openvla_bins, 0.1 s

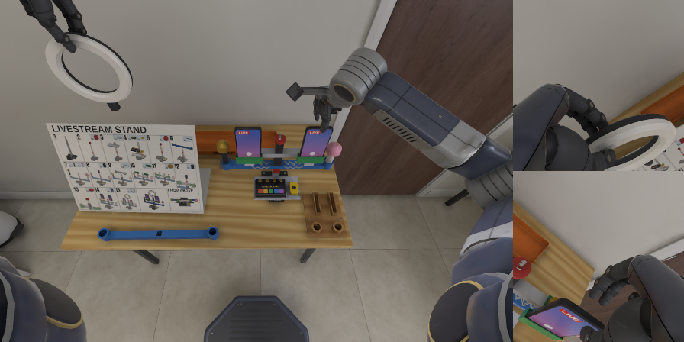R 177 -133 619, 11 57 82, -1 -82 57, 32, tips 15 23 124, 24 71 125, 6 71 125, -10 40 66, -21 39 59. L -363 -259 452, 0 57 82, 1 82 -57, 16, tips 16 -30 125, 24 -61 126, 7 -61 125, -10 -43 56, -22 -42 51. Base. Head 0 55. Camera 803, 0 -57 -82

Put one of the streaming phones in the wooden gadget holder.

128 130 132 128 128 128 71 128 131 128 128 124 129 128 124 128 128 128 128 128 128 128 128 128 128 128 128 128 3 128 128 128 128 128 128 128 128 128 128 128 128 128 128 128 128 128 128 128 128
